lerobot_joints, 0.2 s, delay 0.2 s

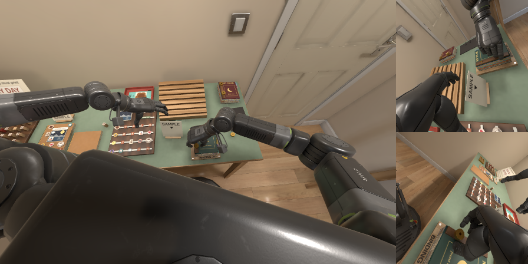R joints 57 16 -89 99 76 -55 -33, 281 97 79, 1 0 -100, -35 94 -1, 20, tips 15 22 124, 15 73 125, 6 43 73, -10 39 63, -21 39 58. L joints 96 94 -122 128 81 -34 -12, 308 314 164, 0 -1 -100, -72 69 -1, 96, tips 15 23 116, 22 -117 117, 4 -117 119, -13 -118 115, -28 -113 96. Torso joints 396. Base. Head 17 62. Camera 52 21 669, 45 14 -88, 29 -96 0
{"right_j1.pos": 56.8, "right_j2.pos": 16.1, "right_j3.pos": -89.0, "right_j4.pos": 99.0, "right_j5.pos": 76.0, "right_j6.pos": -54.6, "right_j7.pos": -33.5, "right_grip.pos": 21, "right_thumb_x.pos": 15.0, "right_thumb_y.pos": 22.5, "right_thumb_z.pos": 123.9, "right_index_x.pos": 15.4, "right_index_y.pos": 72.8, "right_index_z.pos": 125.3, "right_middle_x.pos": 6.5, "right_middle_y.pos": 43.1, "right_middle_z.pos": 73.1, "right_ring_x.pos": -9.6, "right_ring_y.pos": 39.3, "right_ring_z.pos": 62.9, "right_little_x.pos": -21.3, "right_little_y.pos": 39.1, "right_little_z.pos": 58.2, "left_j1.pos": 96.4, "left_j2.pos": 94.2, "left_j3.pos": -121.8, "left_j4.pos": 128.0, "left_j5.pos": 81.1, "left_j6.pos": -33.7, "left_j7.pos": -11.9, "left_grip.pos": 100, "left_thumb_x.pos": 15.2, "left_thumb_y.pos": 23.2, "left_thumb_z.pos": 116.5, "left_index_x.pos": 21.5, "left_index_y.pos": -116.8, "left_index_z.pos": 117.3, "left_middle_x.pos": 4.4, "left_middle_y.pos": -117.2, "left_middle_z.pos": 118.8, "left_ring_x.pos": -12.7, "left_ring_y.pos": -117.6, "left_ring_z.pos": 114.7, "left_little_x.pos": -28.0, "left_little_y.pos": -113.1, "left_little_z.pos": 95.9, "t1.pos": 396.1, "forward.pos": 0.0, "left.pos": 0.0, "turn_left.pos": 0.0, "pan.pos": 16.9, "tilt.pos": 61.9}

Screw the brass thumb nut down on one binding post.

{"right_j1.pos": 61.8, "right_j2.pos": 1.4, "right_j3.pos": -90.4, "right_j4.pos": 76.6, "right_j5.pos": 99.9, "right_j6.pos": -80.3, "right_j7.pos": -89.4, "right_grip.pos": 21, "right_thumb_x.pos": 14.9, "right_thumb_y.pos": 22.0, "right_thumb_z.pos": 123.9, "right_index_x.pos": 15.0, "right_index_y.pos": 71.6, "right_index_z.pos": 125.3, "right_middle_x.pos": 6.5, "right_middle_y.pos": 43.2, "right_middle_z.pos": 73.4, "right_ring_x.pos": -9.6, "right_ring_y.pos": 39.4, "right_ring_z.pos": 65.3, "right_little_x.pos": -21.2, "right_little_y.pos": 38.9, "right_little_z.pos": 59.6, "left_j1.pos": 96.4, "left_j2.pos": 94.2, "left_j3.pos": -121.8, "left_j4.pos": 128.1, "left_j5.pos": 81.1, "left_j6.pos": -33.7, "left_j7.pos": -11.8, "left_grip.pos": 100, "left_thumb_x.pos": 15.1, "left_thumb_y.pos": 23.3, "left_thumb_z.pos": 116.4, "left_index_x.pos": 21.5, "left_index_y.pos": -116.8, "left_index_z.pos": 117.3, "left_middle_x.pos": 4.4, "left_middle_y.pos": -117.8, "left_middle_z.pos": 118.0, "left_ring_x.pos": -12.6, "left_ring_y.pos": -117.6, "left_ring_z.pos": 114.6, "left_little_x.pos": -28.2, "left_little_y.pos": -114.3, "left_little_z.pos": 94.8, "t1.pos": 396.1, "forward.pos": 0.0, "left.pos": -0.1, "turn_left.pos": 0.0, "pan.pos": 16.9, "tilt.pos": 61.9}
